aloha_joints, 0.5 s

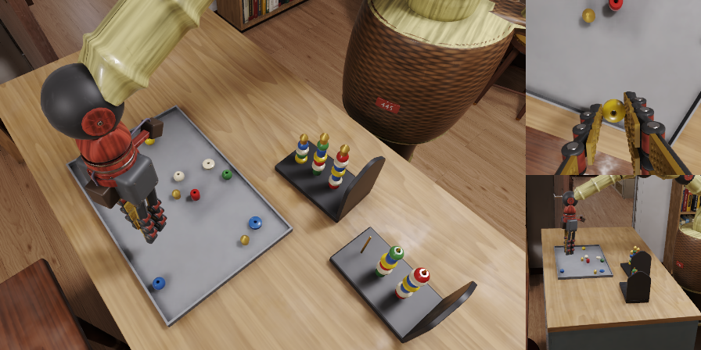R joints 17 53 18 48 1 58 -26, 805 -228 107, 5 1 -100, -15 99 0, 25. Torso joints 293. Base. Camera 920 93 668, -46 -31 -83, -55 84 0
[0.294, 0.926, 0.312, 0.836, 0.025, 1.012, -0.452, 0.19, 0.293, 0.000, 0.000, 0.000]

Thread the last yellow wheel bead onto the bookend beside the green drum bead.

[0.182, 0.632, 0.446, 1.130, 0.037, 0.894, -0.734, 0.16, 0.293, 0.000, 0.000, 0.000]
